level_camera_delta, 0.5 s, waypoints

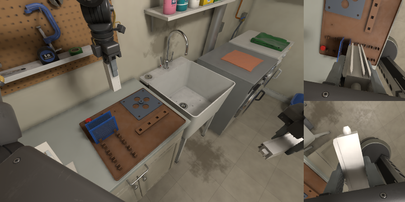R 393 392 200, 0 100 0, 30 0 -96, 35. L -157 315 470, 0 100 0, 68 -1 -74, 36. Base. Head 25 46. Camera 1592, 0 72 70, 100 0 0

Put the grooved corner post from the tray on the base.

R500500500500500500488 L479500499500487501489 E500500
